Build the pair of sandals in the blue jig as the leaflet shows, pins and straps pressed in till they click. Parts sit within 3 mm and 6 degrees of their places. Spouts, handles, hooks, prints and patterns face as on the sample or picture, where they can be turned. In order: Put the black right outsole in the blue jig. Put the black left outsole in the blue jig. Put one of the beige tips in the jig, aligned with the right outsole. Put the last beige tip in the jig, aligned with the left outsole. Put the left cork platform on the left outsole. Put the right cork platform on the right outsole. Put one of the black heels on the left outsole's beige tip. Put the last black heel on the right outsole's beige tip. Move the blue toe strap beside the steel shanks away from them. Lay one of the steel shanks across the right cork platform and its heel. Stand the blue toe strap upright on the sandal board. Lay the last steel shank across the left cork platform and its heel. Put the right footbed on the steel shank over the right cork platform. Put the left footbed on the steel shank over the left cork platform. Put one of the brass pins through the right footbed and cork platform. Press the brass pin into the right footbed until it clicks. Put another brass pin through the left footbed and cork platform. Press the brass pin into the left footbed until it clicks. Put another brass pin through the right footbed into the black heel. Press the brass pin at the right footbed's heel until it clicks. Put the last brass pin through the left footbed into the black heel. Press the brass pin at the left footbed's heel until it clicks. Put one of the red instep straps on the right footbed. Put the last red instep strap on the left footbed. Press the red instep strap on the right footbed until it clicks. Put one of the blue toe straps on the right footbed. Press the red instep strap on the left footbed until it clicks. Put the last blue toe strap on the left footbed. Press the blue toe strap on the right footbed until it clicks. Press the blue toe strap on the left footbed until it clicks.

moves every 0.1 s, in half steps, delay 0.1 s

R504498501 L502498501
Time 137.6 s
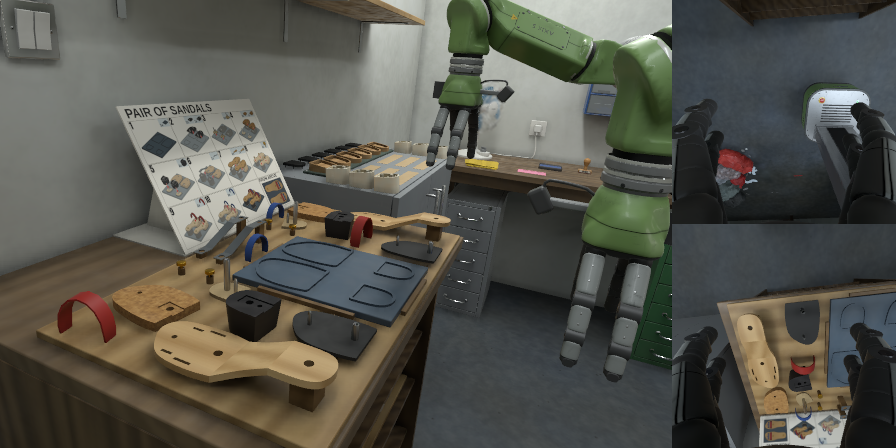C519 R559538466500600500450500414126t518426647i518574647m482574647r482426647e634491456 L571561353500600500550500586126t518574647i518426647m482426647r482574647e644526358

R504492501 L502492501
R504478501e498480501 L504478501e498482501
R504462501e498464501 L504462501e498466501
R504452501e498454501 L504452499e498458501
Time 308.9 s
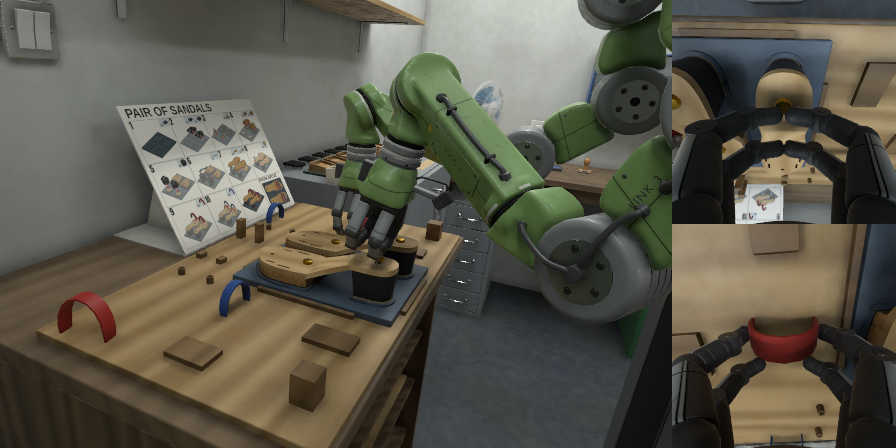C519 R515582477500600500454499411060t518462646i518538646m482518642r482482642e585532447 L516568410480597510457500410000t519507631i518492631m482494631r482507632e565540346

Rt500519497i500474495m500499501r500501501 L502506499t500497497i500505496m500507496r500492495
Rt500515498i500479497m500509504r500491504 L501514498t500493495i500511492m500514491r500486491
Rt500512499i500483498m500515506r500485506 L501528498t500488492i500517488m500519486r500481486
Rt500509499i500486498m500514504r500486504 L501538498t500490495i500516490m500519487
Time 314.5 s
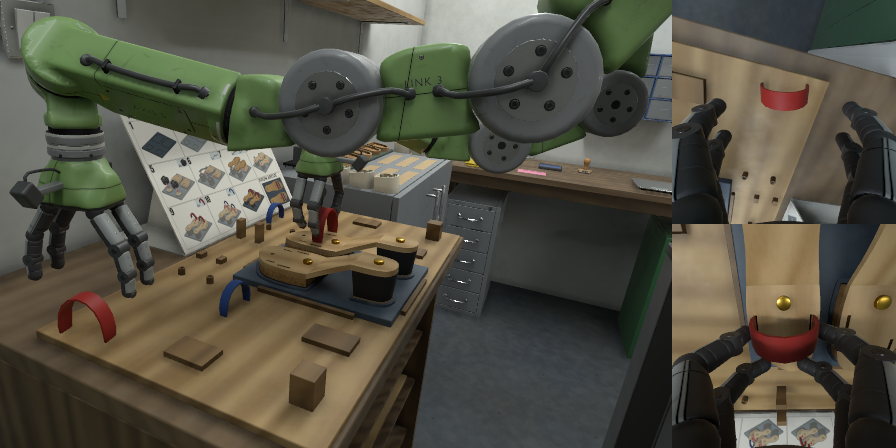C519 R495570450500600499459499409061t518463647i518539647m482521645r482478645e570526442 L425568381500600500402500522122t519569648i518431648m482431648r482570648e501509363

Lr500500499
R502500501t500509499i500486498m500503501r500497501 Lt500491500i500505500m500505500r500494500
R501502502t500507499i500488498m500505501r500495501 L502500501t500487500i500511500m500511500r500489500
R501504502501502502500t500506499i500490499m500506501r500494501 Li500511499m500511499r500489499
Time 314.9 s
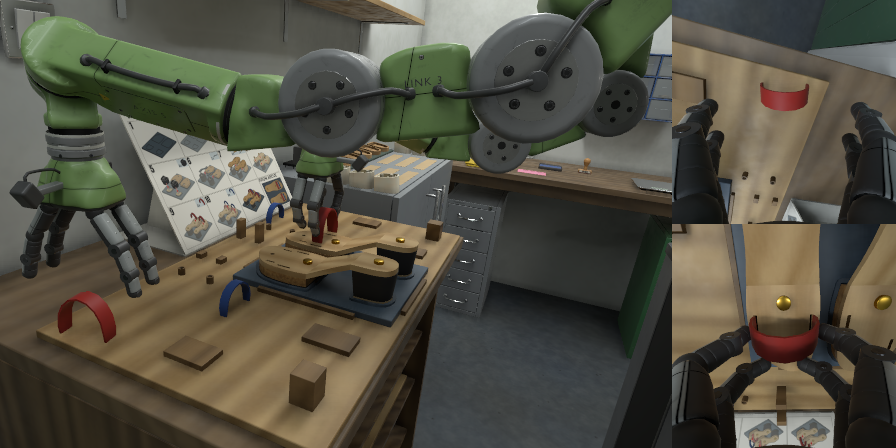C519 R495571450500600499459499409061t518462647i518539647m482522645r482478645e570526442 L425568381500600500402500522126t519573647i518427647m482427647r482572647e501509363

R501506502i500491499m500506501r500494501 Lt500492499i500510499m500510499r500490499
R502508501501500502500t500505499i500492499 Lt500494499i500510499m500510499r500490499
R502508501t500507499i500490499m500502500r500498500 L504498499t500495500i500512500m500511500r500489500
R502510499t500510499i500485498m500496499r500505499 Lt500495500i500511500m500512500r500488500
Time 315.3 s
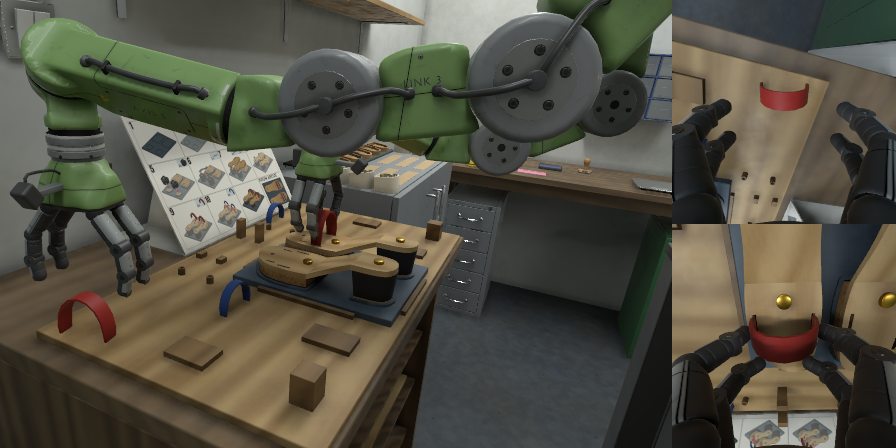C519 R495572451499600500458499409062t518462647i518539647m482528646r482471646e571528442 L425569381500600500402500522099t519558646i518443646m482443647r482557646e501509363

R502512499t500514498i500480496m500489497r500511497 Lt500494500i500506500m500505500r500495500
R502510501t500517497i500475495m500485496r500515496 Lt500493500i500504500m500505500r500495500
R502504501t500515498i500478496m500492498r500508498 Lt500499500m500502500r500498500
Rt500512498i500483497m500501500r500499500 Lt500499501i500510500m500510500r500490500
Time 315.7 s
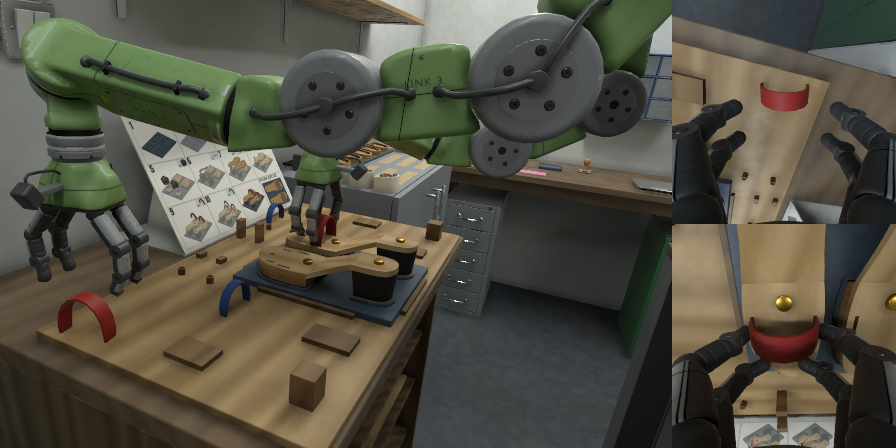C519 R495574451499600500458499409060t518463647i518539647m482518643r482482643e571528442 L425569381500600500402500522083t519551647i518452646m482451647r482549647e501509363

Rt500509499i500486498m500508502r500492502 Lt500501500i500501500m500501500r500499500
Rt500508499i500488499m500509503r500490503 Lt500498500i500501500m500501500r500499500
Rt500506499i500490499m500508502r500491502 Lt500496500i500496500m500497500r500504500
Ri500491499m500506501 Lt500496500m500498500
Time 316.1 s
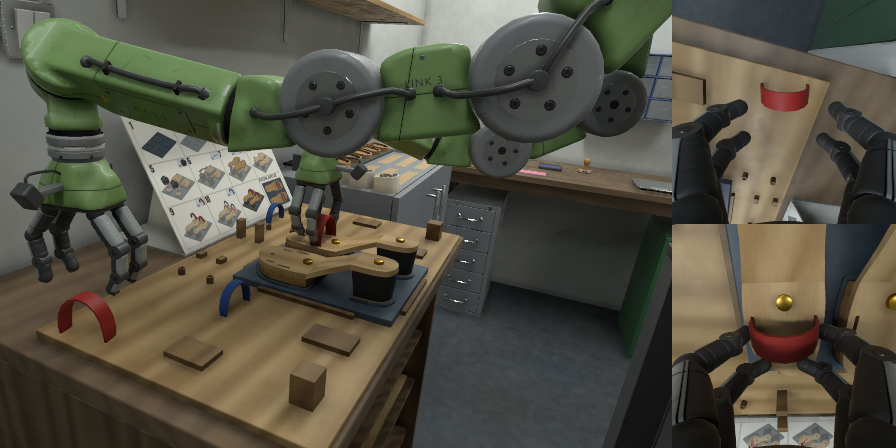C519 R495574451499600500458499409061t518462647i518539647m482524645r482475645e571528442 L425569381500600500402500522080t519551647i518455647m482455647r482545647e501509363

Rt500505500m500505501r500496501
Rt500507499i500490499m500502500r500499500
Rt500511499i500484498m500495499r500505499
Rt500515498i500478496m500488497r500512497
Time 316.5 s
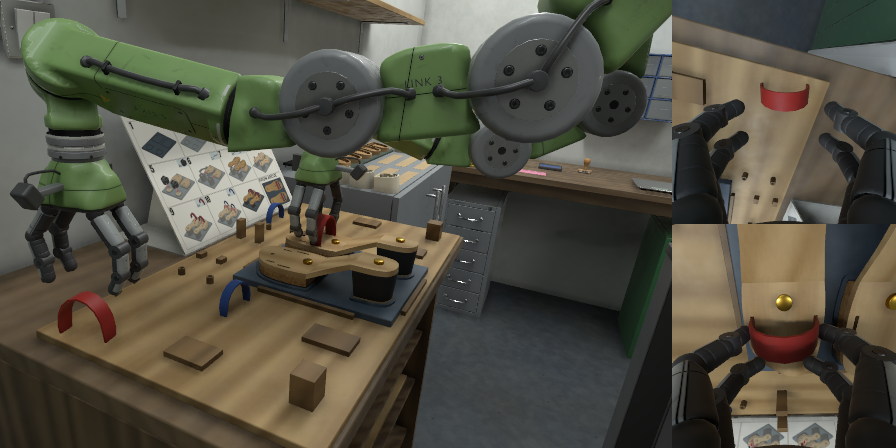C519 R495574451499600500458499409061t518462647i518539647m482529646r482471646e571528442 L425569381500600500402500522078t519547647i518453647m482453647r482547647e501509363

Rt500517497i500475495m500486496r500514496
Rt500514497i500479496m500493498r500507498
Rt500507499i500489499m500501500r500499500
R504500499t500499500i500500501m500507502r500493502
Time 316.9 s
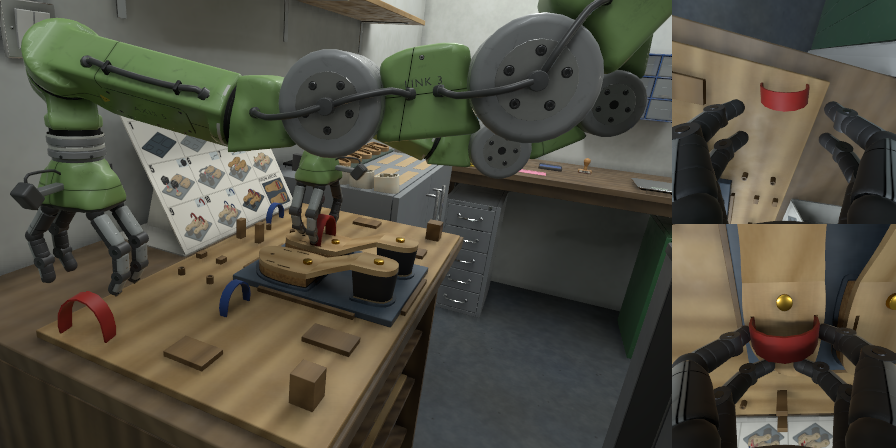C519 R495574451499600500458499409060t518463647i518539647m482516643r482483643e571528442 L425569381500600500402500522078t519547647i518453647m482453647r482547647e501509363

Rt500499500i500501500m500508502r500492502
Rt500498500i500502500m500507501r500493501
Rt500498500i500502500m500505501r500495501
Rt500497500i500503500m500504500r500496500
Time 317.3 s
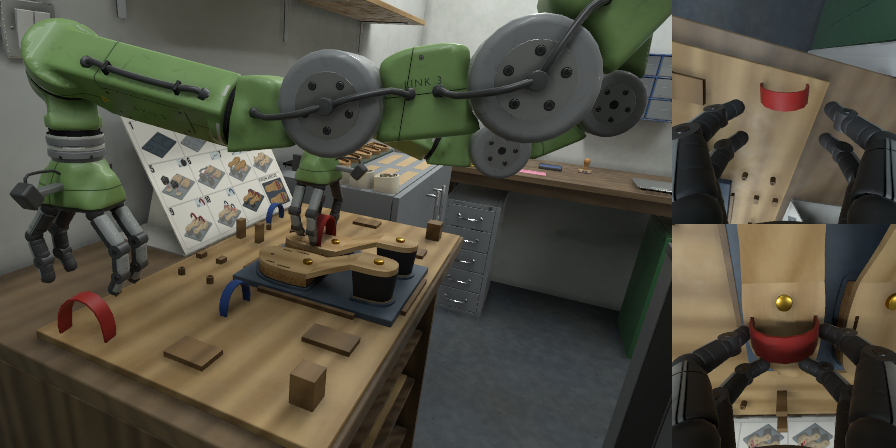C519 R495574451499600500458499409064t518461647i518541647m482524645r482476644e571529442 L425569381500600500402500522078t519547647i518453647m482453647r482547647e501509363

Rt500493500i500507500m500514501r500486501
Rt500495500i500505500m500516502r500484502
Rt500498500i500502500m500514502
Rt500502500i500498500m500508501r500492501
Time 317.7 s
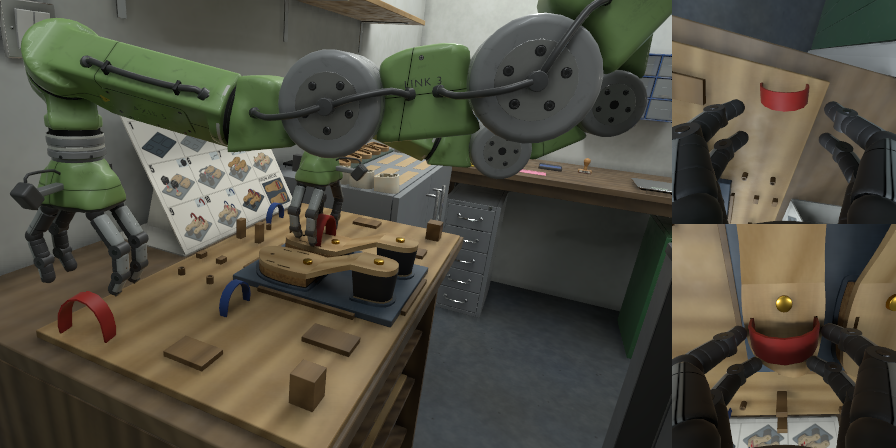C519 R495574451499600500458499409076t518455647i518547647m482538646r482462646e571529442 L425569381500600500402500522078t519547647i518453647m482453647r482547647e501509363

R502494501t500502500i500497500 L502502501
R502484499 L502506501502502499500
R502474499m500501500 L502518501
R502464499501500498500 L502534499502500501500
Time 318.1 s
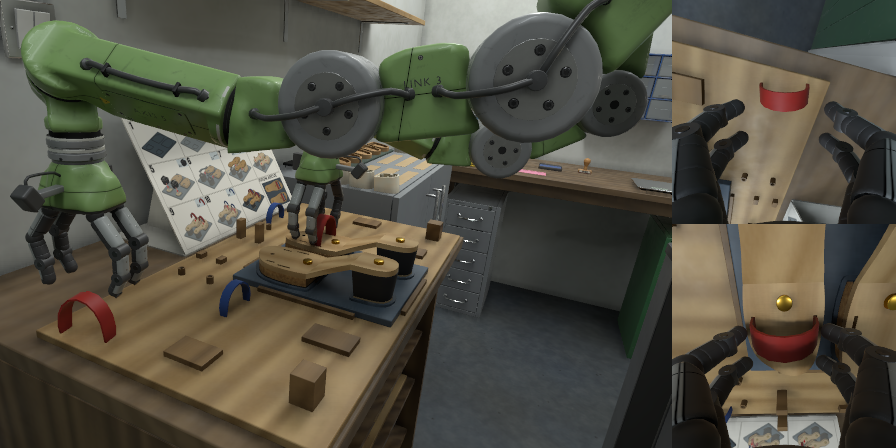C519 R495572451499600500458499409072t518456647i518544647m482543647r482457647e570527442 L425570381500600501403500523078t519547647i518453647m482453647r482547647e501510363

R504462499t500506500i500495500m500494500r500506500 L502544501
R504468499t500511500i500490500m500489500r500511500 L502546499
R502480501t500512500i500488500m500488500r500512500 L504538501t500495500i500506500m500505500r500494500
R502492501t500512500i500488500m500488500r500512500 L504526501t500489500i500511500m500511500r500489500
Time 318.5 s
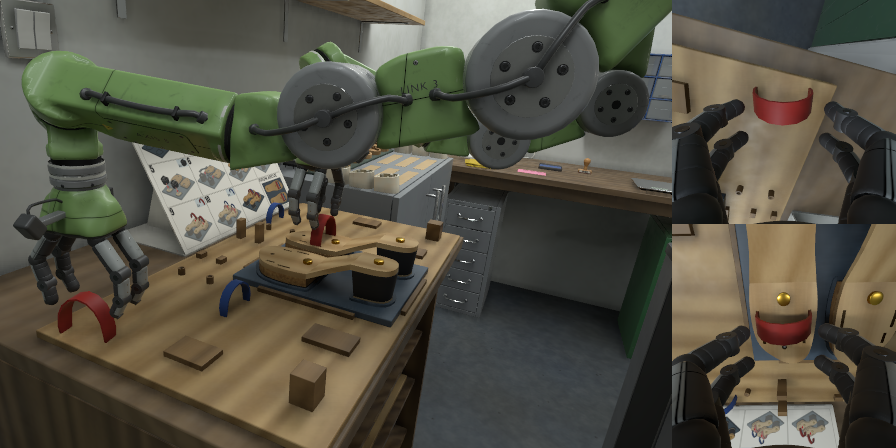C519 R495566450500600500458500409059t518464647i518538647m482536647r482463647e569524442 L425580381500600501403500523078t519547647i518453647m482453647r482547647e501513363

Rt500507500i500488500m500494500r500506500 L502512501t500489500i500512500m500512500r500488500
Rt500506499i500491498m500491498r500509498 Lt500498500i500504500m500504500r500496500
Rt500502500i500498500m500498500r500502500 Lt500492498i500514498m500513498r500487498
Rt500503499i500496499m500496499r500503499 Lt500484497i500526495m500522495r500477495
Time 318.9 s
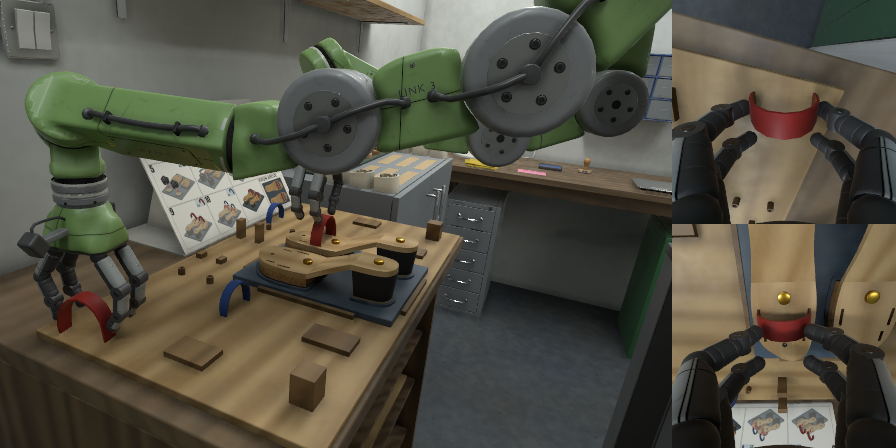C519 R495565451500600500458500409036t518473646i518526646m482526646r482474646e569524442 L425582382500600501403499523064t519540647i518460647m482463647r482537647e501513363

R502500499t500510498i500486497m500487497r500513497 Lt500478495i500532492m500528492r500472492
Rt500502500i500499500m500499500r500501500 L502498499m500520494r500480494
R502500501t500505499i500493498m500493498r500507498 Lt500478496m500510498r500490498
R502500501t500496501i500507502m500506502r500495502 Lt500483498i500524496m500496503r500504503
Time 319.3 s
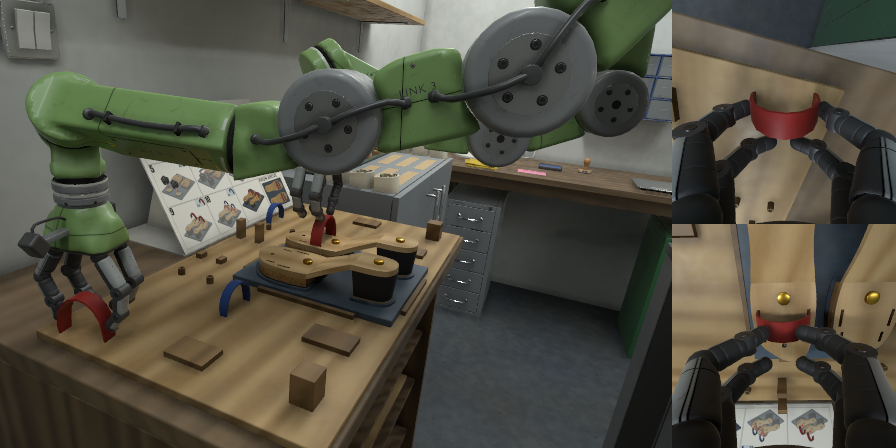C519 R495565451500600500458500409025t518479646i518520645m482520645r482480645e569524442 L425582381500600501403499523060t519538646i518462646m482490640r482510640e501513363

R502502501t500497501i500505501 Lt500487498i500519497m500489504r500511504
R502508499 Lt500489499i500515498m500486504r500514504
R502516499 Lt500491499i500513499m500488503r500512503
R502528499e502506499 Lt500493499i500511499m500491502r500510502e496500501
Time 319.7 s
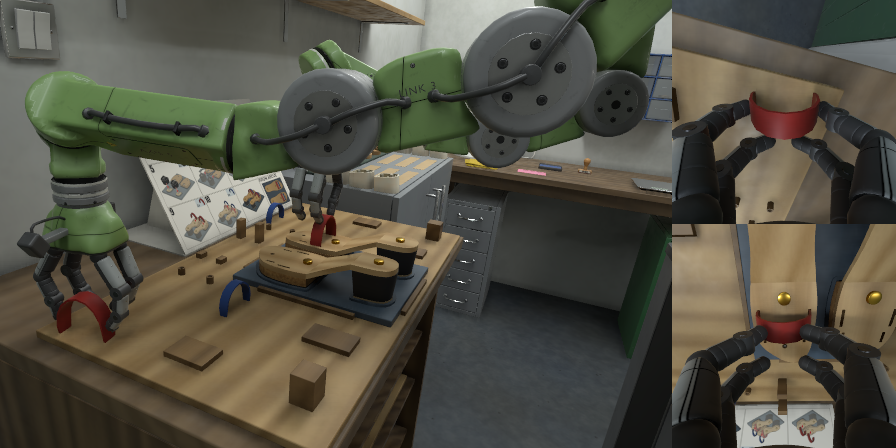C519 R495566451500600500458500409033t518476646i518525646m482524647r482476646e569525442 L425582381500600501403499523061t519538647i518462647m482480644r482520644e501513363

R504534501i500499500 Lt500493499i500510499m500493501r500507501
R506532500 Lt500494499i500509499m500495501r500505501
R504532501t500503500i500492499m500492498r500508498 Lt500492499i500511498m500499500r500501500
R504530501t500504500i500491499m500491498r500509498 Lt500488498i500517497m500506499r500494499
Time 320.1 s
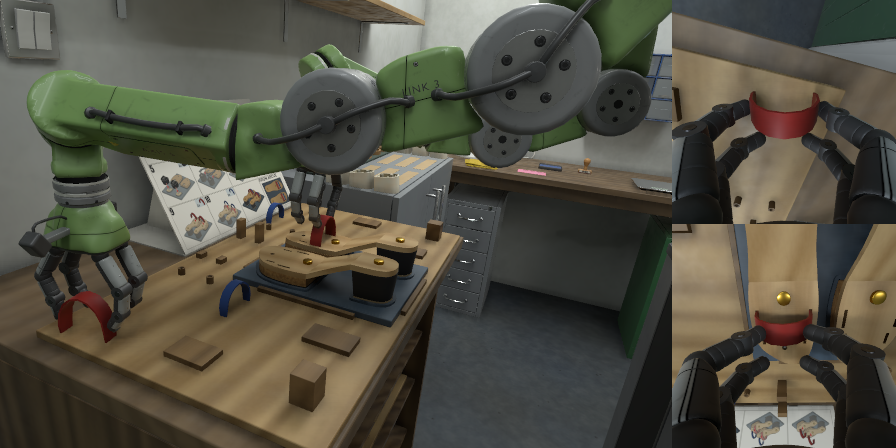C519 R495568451499600501458500409035t518476645i518527646m482524647r482476647e569524442 L426582381499600502403499523062t519539647i518461647m482472646r482529646e500513363

R506520500 Lt500483497i500525495m500514497r500486497
R506504500 Lt500480496i500528493m500516495r500484495
R506498500 Lt500484497i500524495m500508498r500492498
Ri500491498 Lt500488498i500520497m500497501r500503501
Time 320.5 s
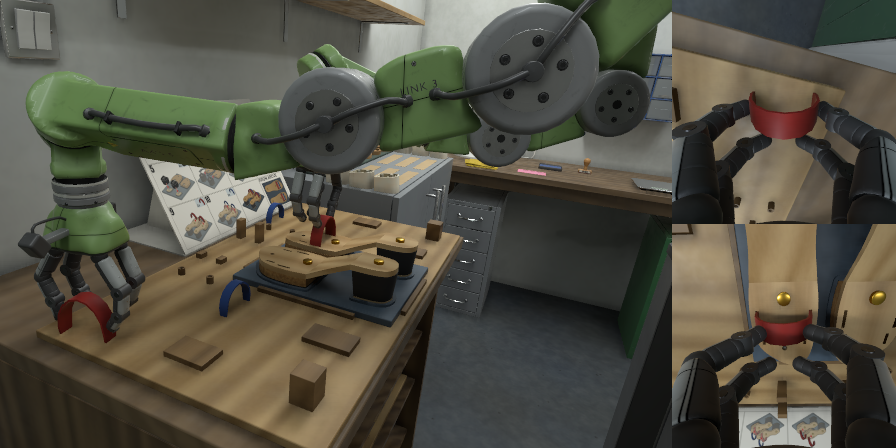C519 R495567451501600500458501409034t519476646i518526646m482516645r482485645e569524442 L425582381500600501403499522060t519537647i518461647m482485642r482515642e500513363

Lt500490499i500516498m500490503r500509503
Lt500492499i500513499m500489503r500511503
R504502499t500504499 Lt500493499i500511499m500491502r500509502
Rt500503499i500493498m500501500r500499500 Lt500494499i500510499m500493501r500507501
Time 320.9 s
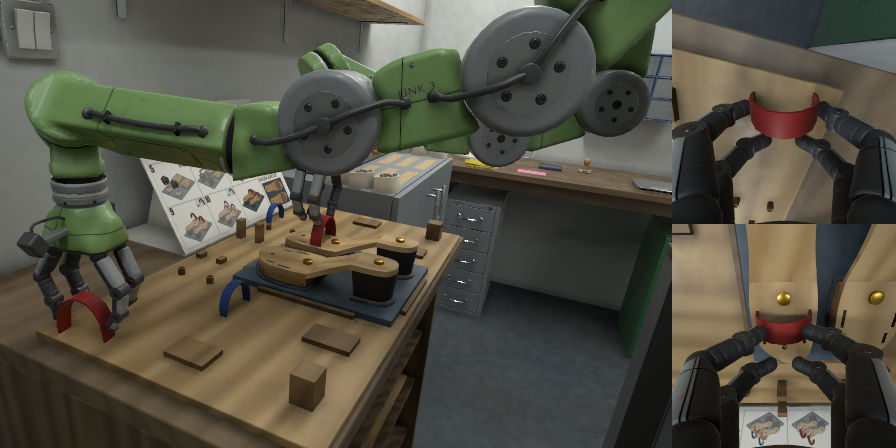C519 R495567451500600500458500409034t518476646i518526646m482516645r482485645e569524442 L425582381500600501403499523061t519538647i518461647m482476645r482523645e501513363

R504502501t500502499i500495499m500502500r500497500 Li500509499m500495501r500505501
Rt500501500i500497500m500504501r500496501 L504500499t500493499i500511499m500499500r500501500
Ri500498500m500504501r500496501 Lt500489499i500516498m500505499r500495499
Rm500504501r500497501 Lt500484498i500524496m500513497r500487497
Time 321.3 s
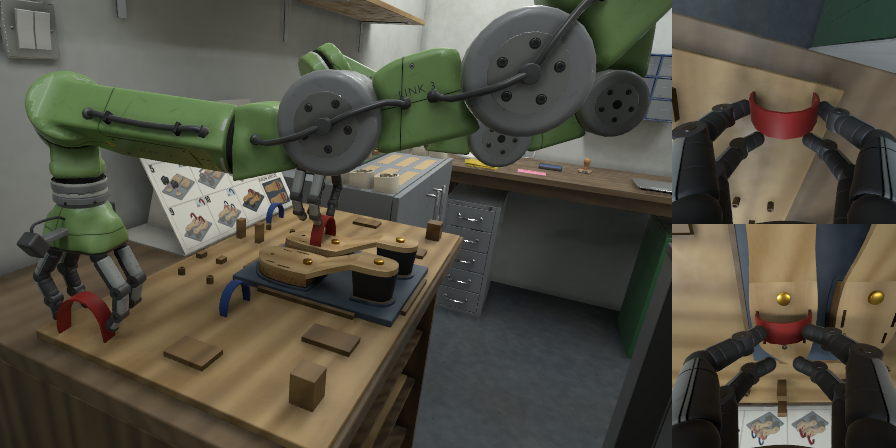C519 R495567451500600500458500409034t518476646i518526646m482518645r482482645e569524442 L425582381500600501403499523062t519539647i518461647m482471646r482528646e501514363

Rt500500501i500499500r500497501 L504500501t500480496i500529493m500517495r500483495
Lt500483497i500525495m500510498r500491498
Rt500499500 Lt500488498i500517497m500497501r500503501
R504500499t500500499i500499500r500501500 L504490501t500490499i500514498m500489503r500511503
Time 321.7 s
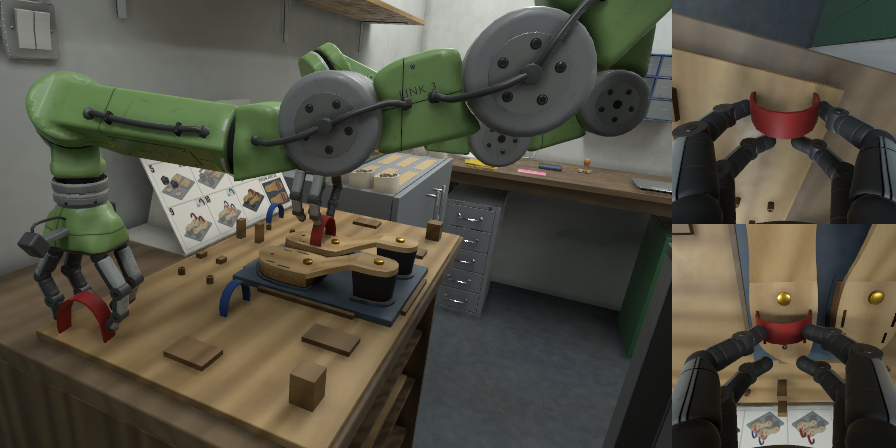C519 R495567451500600500458500409034t518476647i518526647m482521646r482479646e569524442 L425582381499600501403499523060t519538647i518462647m482486642r482514642e501514363

R502494501i500500499m500499500 L507474504500496500500t500492499i500512499m500488503r500512503
R500484508t500499500i500501500m500501500r500500499 L521444515500486500500t500493499i500510499m500491502r500509502
R495472518501500502500t500498500i500502500m500502500r500498499 L542426530500474500500i500509499m500493501r500507501
R481462545502500506500t500493500i500507500m500510500r500490500 L570434551500458500500t500494500
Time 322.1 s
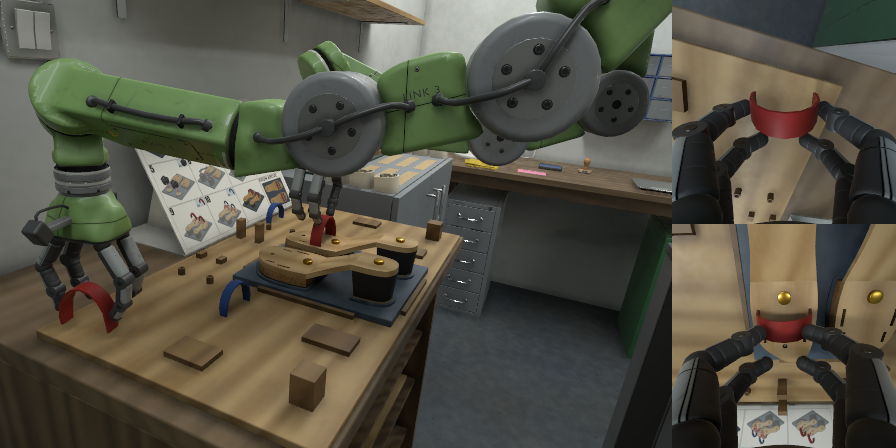C519 R494565452500600500458500409035t518475646i518526646m482521646r482480646e568522443 L428575383499600501401499516061t519539647i518461647m482474646r482527646e505514364

R466462572503500510500t500488501i500512500m500515501r500484501 L592454568499442498500t500491499i500513498m500501500r500499500
R450474597505500511500t500484501i500516500m500518501r500481501 L603476577499432498500t500487498i500519497m500508498r500492498
R442492612506500513500t500489500i500511500 L606492582499430498500t500481496i500527494m500516496r500484496
R439500617506498513500t500494500i500506500m500508500 L608500582499430496500t500481496i500528494m500515496r500485496
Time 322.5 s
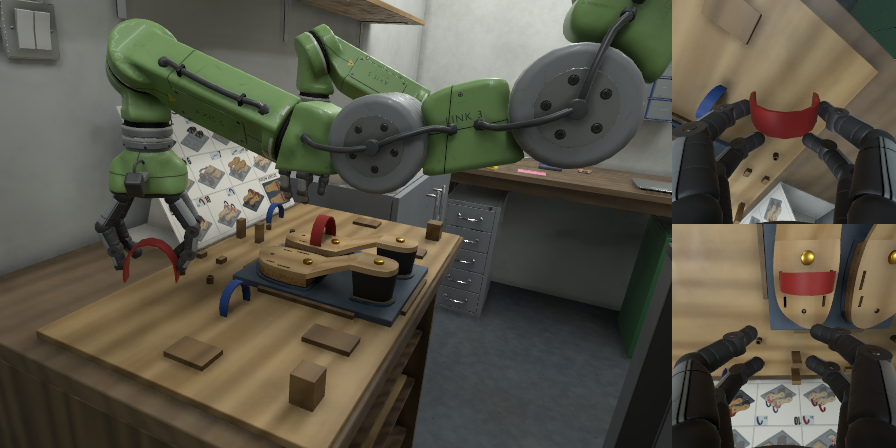C519 R486559468494600503458500409062t518461647i518539647m482536647r482464647e560518450 L446566397498600501403498474061t519538647i518462647m482475645r482525645e519521368

R439506617506498515500r500496500 L608500582499428496500t500485498i500522496m500505499r500495499
R443524609508500514500 L608500582499428498500t500489498i500518497m500495502r500505502e552516523
R449544599508500514500m500501500 L607502578499430498500t500491499i500515498m500489503r500510503e552510521
R461550577505500511500e484504525 L597502571499436498500t500492499i500512498m500489502r500511502e541514520
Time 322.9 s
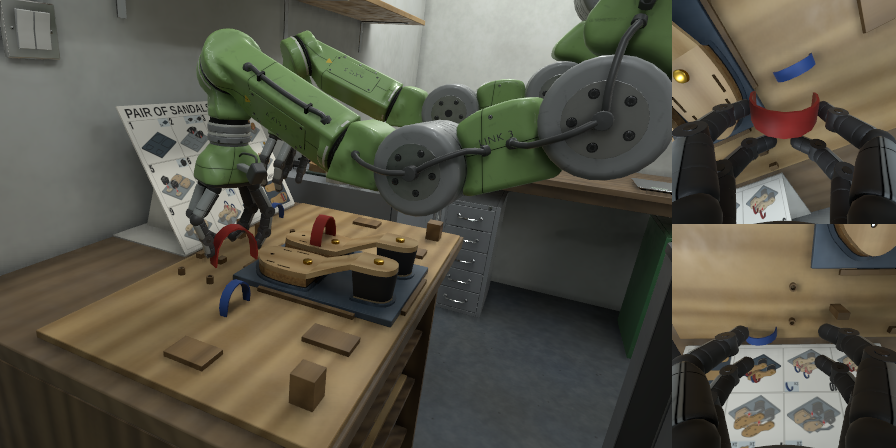C519 R472563492486599506459500409068t518458647i518542647m482541647r482458646e551516461 L468567415499600500429499430061t519538647i518462647m482482644r482518644e532526373

R475546551505500509500e484494525 L581506560501446498500t500493499i500511498m500491501r500509501e516508514
R486528525 L553514539502464499500t500494499i500509499m500494501r500507501
R494510508 L530520519500482500500m500496501
L514514504t500491499i500514498m500502500r500498500
